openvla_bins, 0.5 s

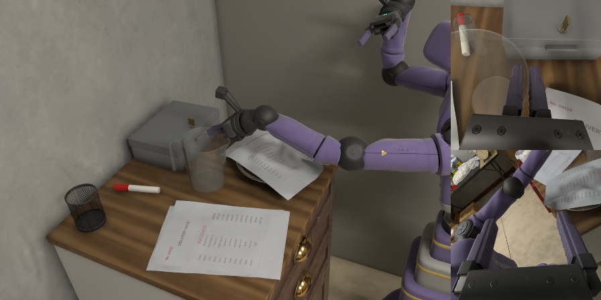R 397 -297 1175, -58 69 -43, -60 -1 80, 68. L -32 -54 1197, -72 14 68, 55 -48 68, 7. Camera 1682, -10 -82 -57

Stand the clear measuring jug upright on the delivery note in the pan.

128 128 127 128 128 128 255 157 83 88 133 136 120 0
